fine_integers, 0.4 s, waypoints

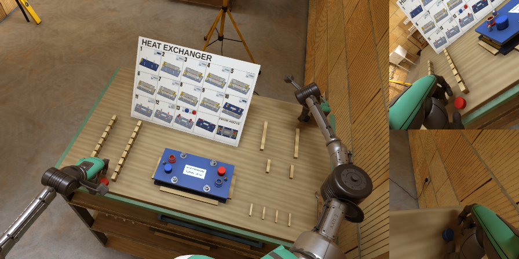R 473 -747 45, -2 0 -100, 0 -100 0, 22, tips 17 21 106, 16 73 108, 6 44 74, -10 40 66, -21 39 59. L 594 35 45, 0 0 -100, -71 70 0, 22, tips 17 -22 106, 17 -73 108, 6 -44 74, -10 -40 66, -21 -39 59. Base. Camera 99 9 907, 50 -32 -81, -50 -87 4
47264,-74689,4529,31365,70,-365,2216,1669,2142,10641,1638,7321,10819,636,4393,7423,-1024,3986,6602,-2134,3942,5937,59413,3539,4513,-12130,28952,4,2164,1681,-2153,10626,1650,-7264,10783,633,-4370,7414,-969,-4002,6607,-2138,-3926,5941,0,0,0

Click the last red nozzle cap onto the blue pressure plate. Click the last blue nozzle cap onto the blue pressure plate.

47328,-74680,2888,31348,195,-283,1945,1669,2442,10641,1638,7021,10719,637,4392,7366,-1030,3978,6600,-2136,3956,5883,59308,2930,3011,-12020,29022,55,1898,1681,-2453,10626,1650,-6964,10783,631,-4330,7295,-974,-4059,6573,-2109,-3906,5954,-2,-14,-5
